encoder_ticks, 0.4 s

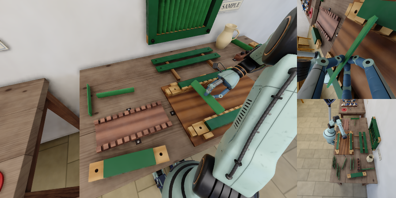R joints 54 25 97 30 97 23, 271 -223 69, -5 75 -66, -1 -66 -75, 4, tips 0 -13 146, 6 6 144, -7 6 144. Torso joints 194. Base. Head -20 54. Camera 45 185 520, 55 -20 -81, -34 -94 0
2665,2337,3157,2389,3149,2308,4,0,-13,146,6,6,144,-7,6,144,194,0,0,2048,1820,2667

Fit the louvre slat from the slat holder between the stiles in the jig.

2663,2336,3162,2389,3142,2306,0,0,-1,140,-3,-2,137,2,-2,138,194,0,0,2048,1820,2667
